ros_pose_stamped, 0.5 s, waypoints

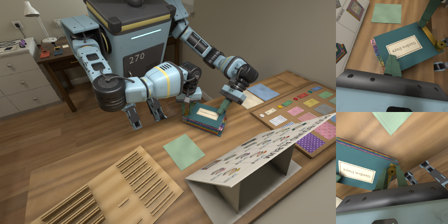R 437 -19 74, 0 -1 -100, -62 -79 1, 22. L 549 99 68, -6 -69 -72, -96 25 -16, 0. Base. Camera 803 -449 600, -55 47 -69, 67 74 -3
right_pose: {position: {x: 0.4369, y: -0.0190, z: 0.0736}, orientation: {x: 0.945, y: -0.327, z: 0.000, w: 0.005}}
right_gripper: {position: 0.0224}
left_pose: {position: {x: 0.5486, y: 0.0992, z: 0.0678}, orientation: {x: 0.543, y: -0.751, z: 0.284, w: 0.243}}
left_gripper: {position: 0.0000}
base: {forward: 0.0000, left: 0.0000, turn_left: 0.000}

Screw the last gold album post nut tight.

right_pose: {position: {x: 0.4374, y: -0.0175, z: 0.0725}, orientation: {x: 0.601, y: -0.799, z: 0.001, w: 0.002}}
right_gripper: {position: 0.0000}
left_pose: {position: {x: 0.5477, y: 0.0987, z: 0.0638}, orientation: {x: 0.544, y: -0.752, z: 0.283, w: 0.243}}
base: {forward: 0.0001, left: 0.0000, turn_left: 0.000}
